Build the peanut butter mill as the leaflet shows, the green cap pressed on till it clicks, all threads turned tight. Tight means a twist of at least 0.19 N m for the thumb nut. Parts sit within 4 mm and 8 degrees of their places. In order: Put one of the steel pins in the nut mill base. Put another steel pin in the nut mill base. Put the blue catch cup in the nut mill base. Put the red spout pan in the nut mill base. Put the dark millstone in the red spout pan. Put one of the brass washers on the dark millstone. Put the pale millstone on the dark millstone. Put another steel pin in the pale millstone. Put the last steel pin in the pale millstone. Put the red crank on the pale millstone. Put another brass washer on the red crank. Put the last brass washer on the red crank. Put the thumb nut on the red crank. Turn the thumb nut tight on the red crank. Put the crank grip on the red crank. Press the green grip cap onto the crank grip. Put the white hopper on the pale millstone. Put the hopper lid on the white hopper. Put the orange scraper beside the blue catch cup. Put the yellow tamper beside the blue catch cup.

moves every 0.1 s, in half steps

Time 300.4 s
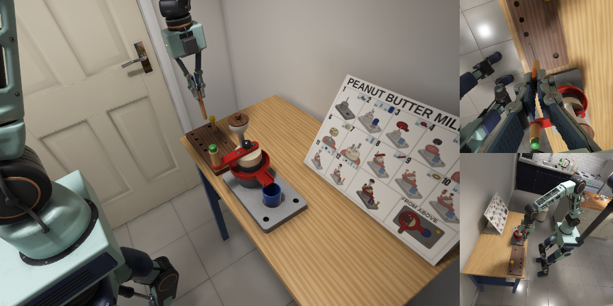C541 R460592419500600501588499548005e425486349

R497500386
R494504387497498501500
R495508385
R498510389
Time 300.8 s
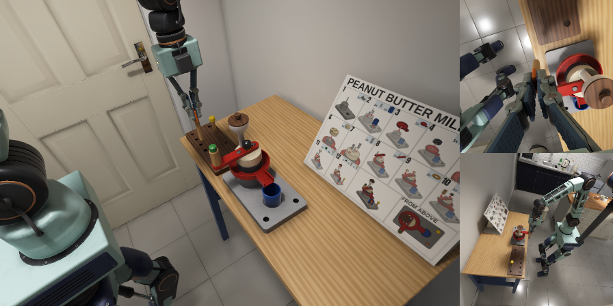C541 R459594394500600500587500549005e414480335

R502514389
R509518390500498500500
R517522392
R529526398
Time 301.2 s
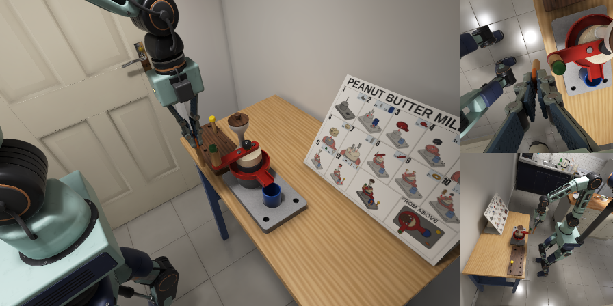C541 R462598370500600501587499549005e406477326

R543532405
R559542415
R568548427
R576554442
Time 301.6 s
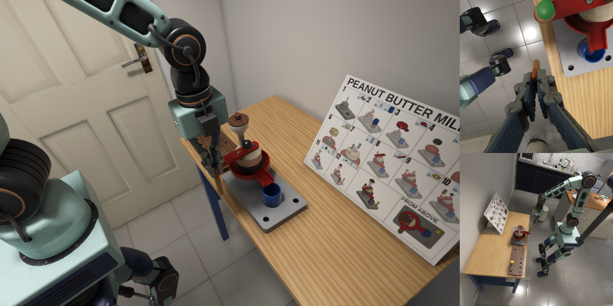C541 R475607353500600501587500549005e413478326

R582560457
R582568474
R580572489499498497500
R569566501
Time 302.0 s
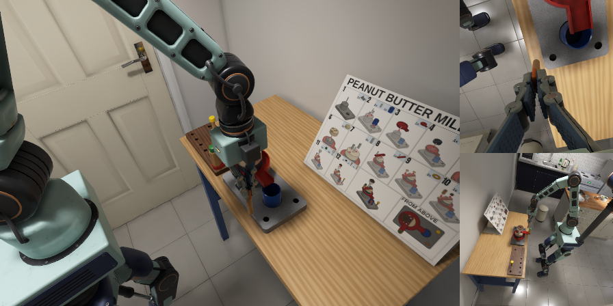C541 R492622348499600500587500550005e434485329

R555556507499500497500
R539540511
R524524510
R512512506
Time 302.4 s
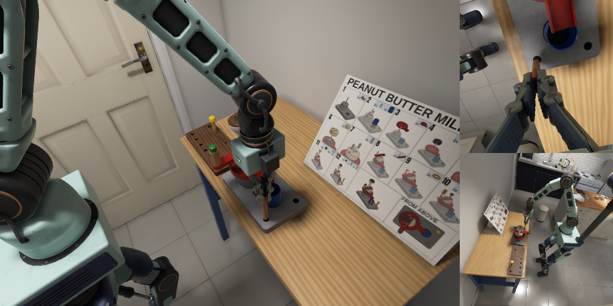C541 R499630349500600500587500550005e445492332

hold
hold
hold
R499502502
R499506502
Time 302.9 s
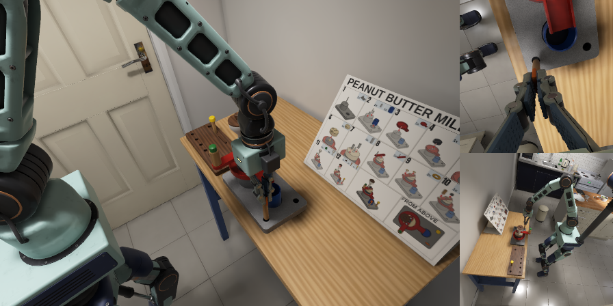C541 R500630350501600500587499550005e446492332

R499510502
R500510500
R500510500
R500512500
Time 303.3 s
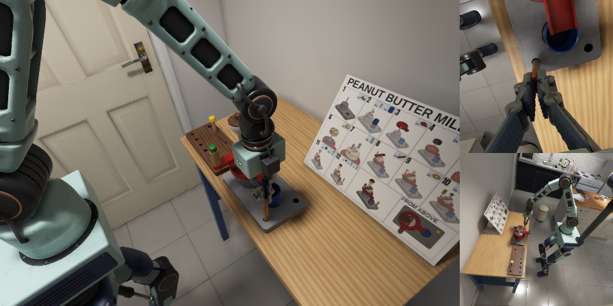C541 R500632350501600500587500550005e447493333

R500512500
R501510498
R500510500
R500510500
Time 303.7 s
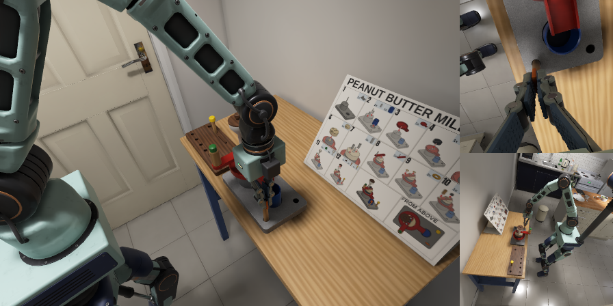C541 R499635350500600500587500550005e449495333

R500512500
R500512500
R500508500
hold
hold
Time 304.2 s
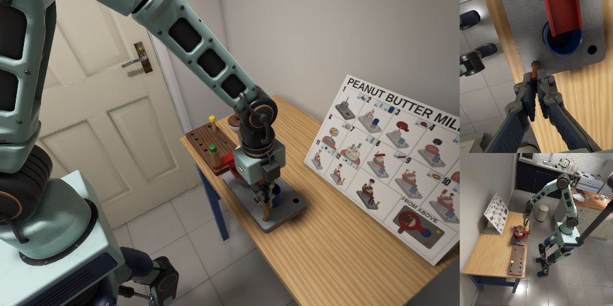C541 R500637350501600500587500550005e450496334

R500502500500498500510
R500502500500498500509
R500500500500500500500
R500500500
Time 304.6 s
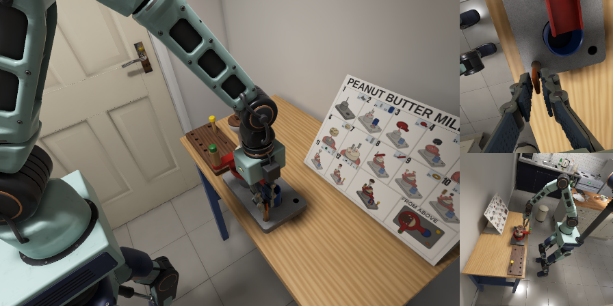C541 R500637350501600500586500551015e450496334

R500492500
R502478501
R502452501500502500525
R501426503500504500500e451468495
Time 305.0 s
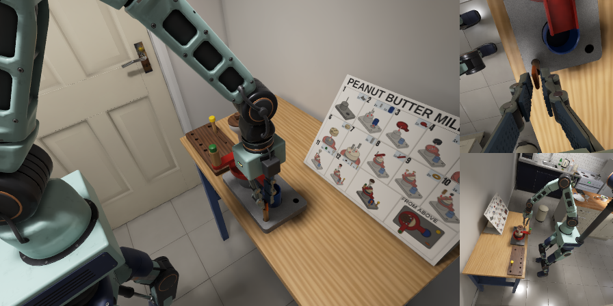C541 R500632350501600500587499550016e447493333

R496408507500508500500
R493398519500512500500
R489396530499516502500
R485404544499516502500
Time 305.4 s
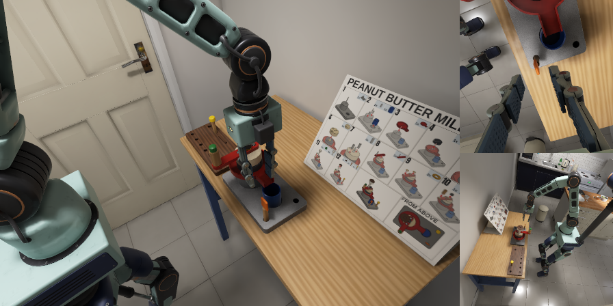C541 R498610354501600500591499542040e433485331

R480416557499518502500
R475424572500518500500
R469440583500520500500
R466454590501520503500
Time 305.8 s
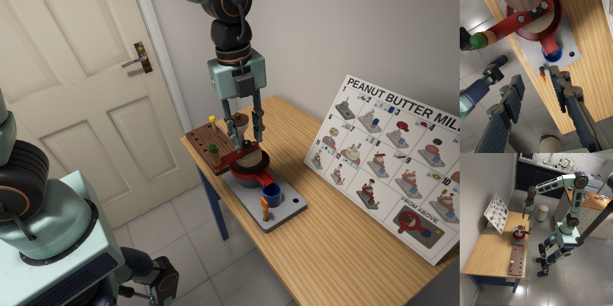C541 R492594368501600500596499529040e423482333

R464466598501520503500
R463476600500522500500
R462486602500522500500
R462494602502522501500
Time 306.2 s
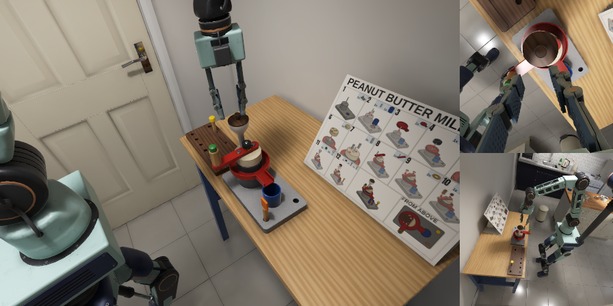C541 R484588389501600499599499514040e422483338

R461500604502522501500
R462504602502522501500
R461510604502522501500
R462514602500522500500
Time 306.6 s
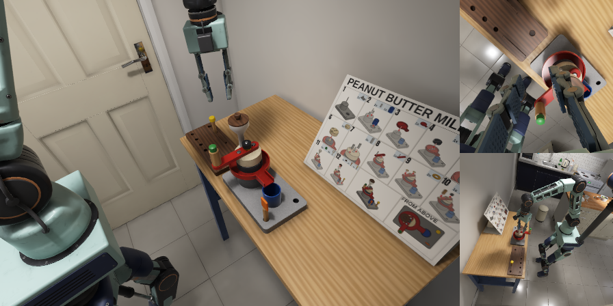C541 R475589412500600500600500497040e425486348

R464520598501522498500
R463526600503522499500
R463534596502522501500
R465544592502520501500
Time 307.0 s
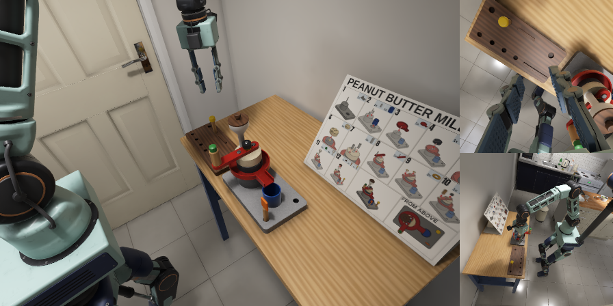C541 R467594433500600499598500480040e427493362

R467556587503518499500
R470566577503518499500
R476578566503518499500
R483588552503516499500
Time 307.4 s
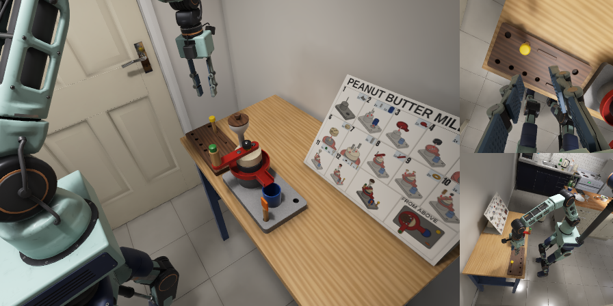C541 R460608450500600500594500467040e427504376

R488588537502512501500
R492580521502510501500
R497560510503508499500
R499542502
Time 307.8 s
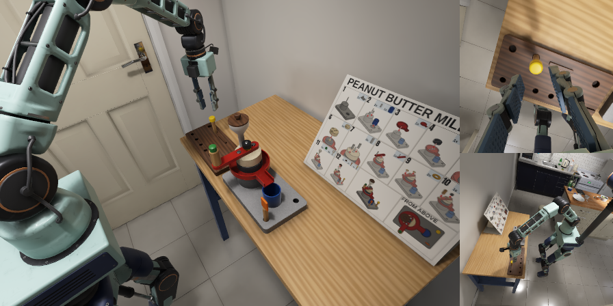C541 R458625456500600500591500459040e429513384

R500522500500502500500
R501508498500502500500
hold
hold
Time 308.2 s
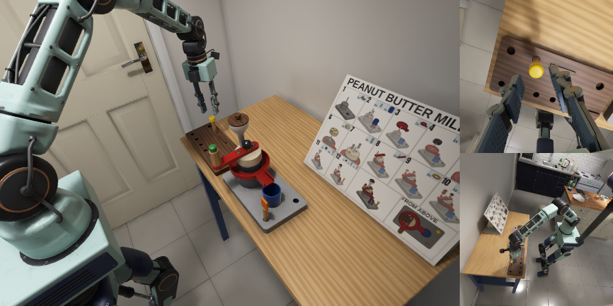C541 R458628456500600500591500458040e429515385

hold
R502514501
R502528501
R500540500
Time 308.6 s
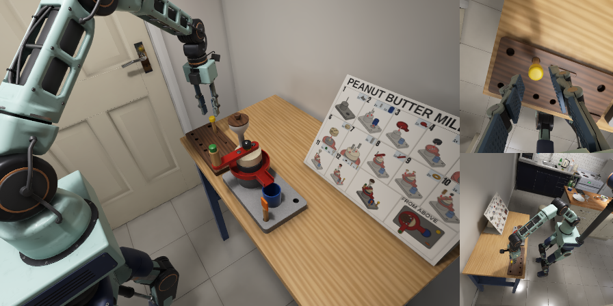C541 R459631456500600500591500458040e429516386

R500542500
R500534500
R500522500
R500510500
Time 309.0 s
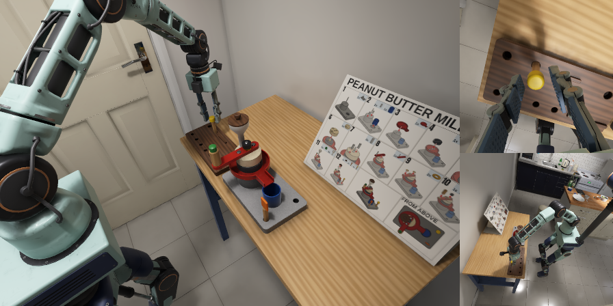C541 R459638456500600500591500458040e430520388

hold
hold
R500500500500500500479
hold
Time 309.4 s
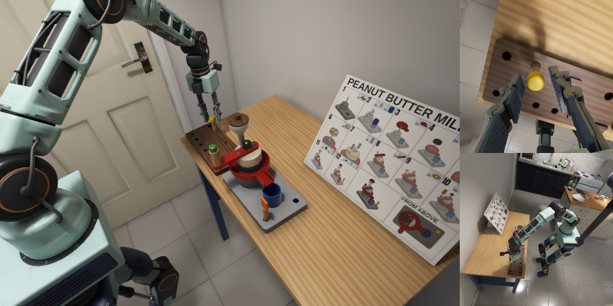C541 R459639456500600500591500458037e430520388

hold
hold
hold
hold
R500500500500500500495
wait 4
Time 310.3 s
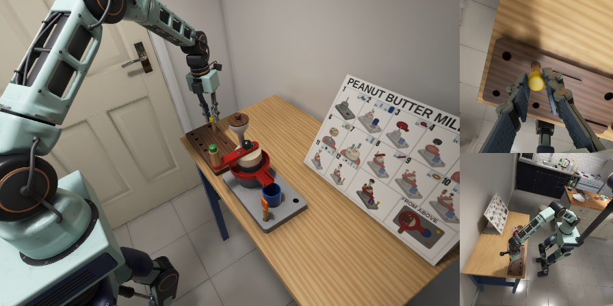C541 R459639456500600500591500458023e430520388

R500484500
R501464498
R508438488500502500500
R517420475500504500500
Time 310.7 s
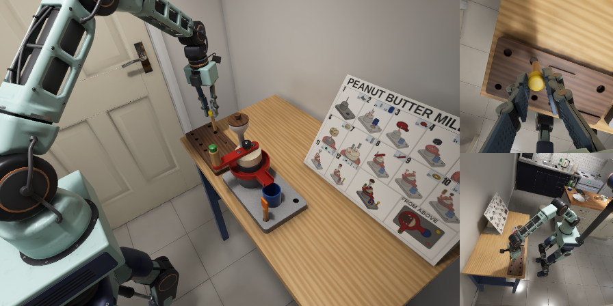C541 R460629454500600501590500457023e430515386

R534424450500506500500
R550440429500506500500
R561462419499506502500
R567478415497508501500
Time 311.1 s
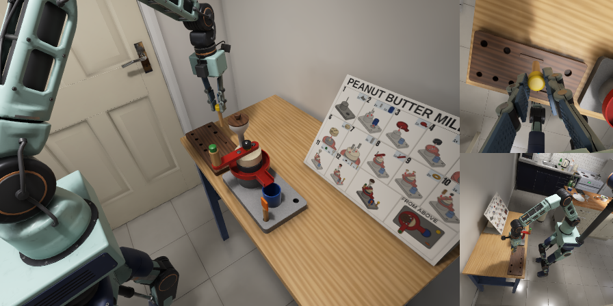C541 R471617439500600501588500453023e432504374

R574492416497508501500
R576498420498508499500
R582504423500508500500
R582506427500508500500
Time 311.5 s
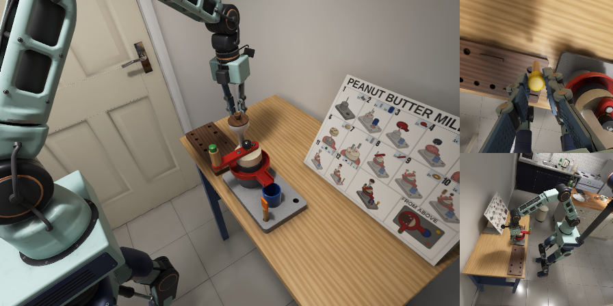C541 R488617422500600501585500448023e438502366

R586508427498510499500
R588508428498510499500
R584508428500508500500
R581506424501508498500
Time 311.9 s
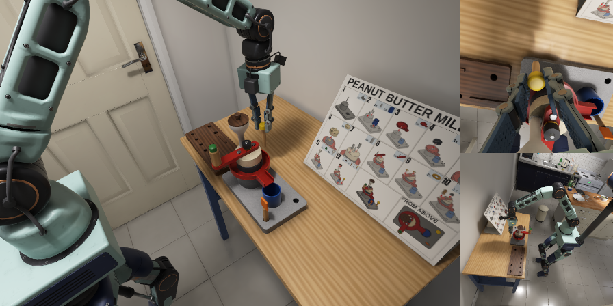C541 R507619406500600500582500442023e447504360

R573506418499508497500
R567508413498508499500
R555508405500508500500
R543510398500508500500
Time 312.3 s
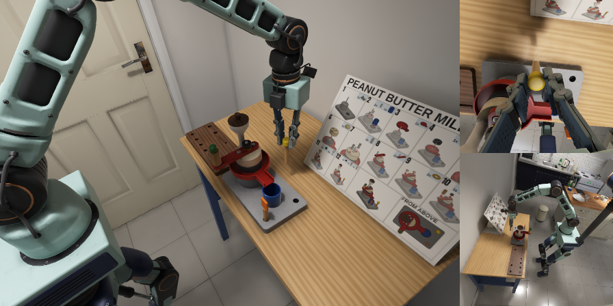C541 R520621386500600500578500437023e454505352

R528516395501508498500
R517524399498506499500
R503536414498504499500
R493542438
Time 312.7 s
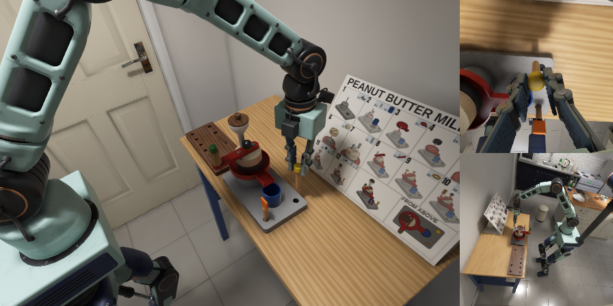C541 R523627366501600500575500434023e457504343

R489538465500502500500
R490526484
R494512495
hold
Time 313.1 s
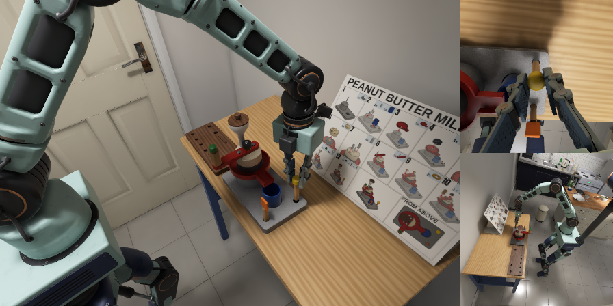C541 R522632363501600500575500434023e458505342

hold
hold
R500504500
R500510500
R500512500
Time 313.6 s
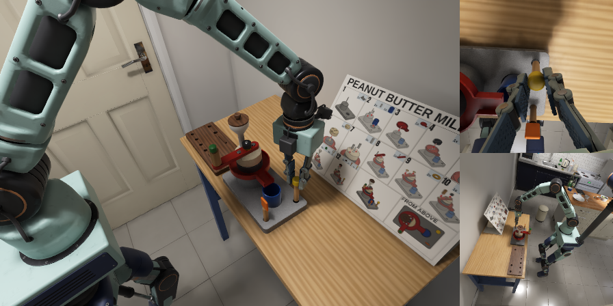C541 R522633363501600500575500434023e458505342

R500510500
R500510500
R500512500
R500512500
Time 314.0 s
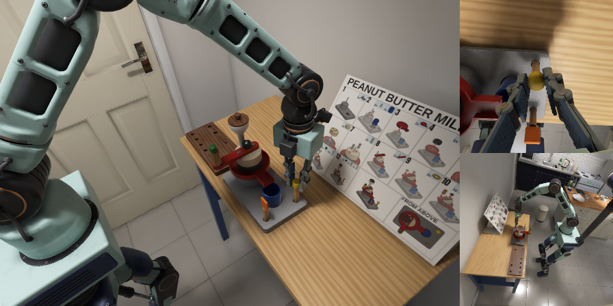C541 R522635363501600500575500434023e459506342

R500510500
R500510500
R500510500
R500510500
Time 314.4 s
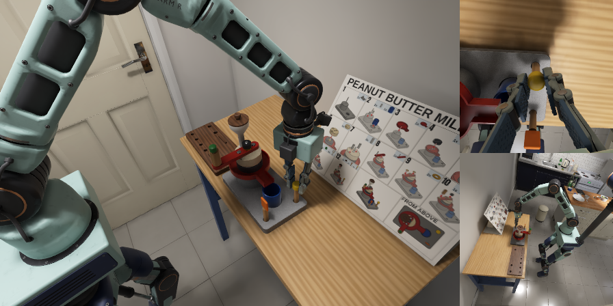C541 R522638363501600500575500434023e460508343

R500510500
hold
R500502500
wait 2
R500502500500500500510
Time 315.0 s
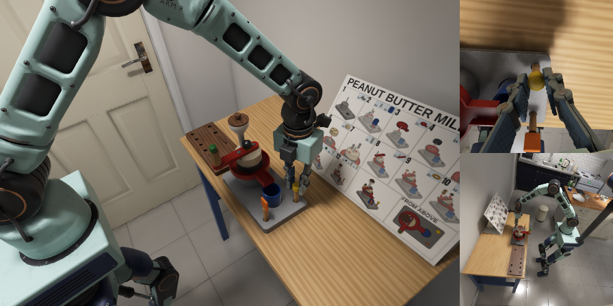C541 R522639363501600500575500434023e461508343

hold
hold
hold
R500492500
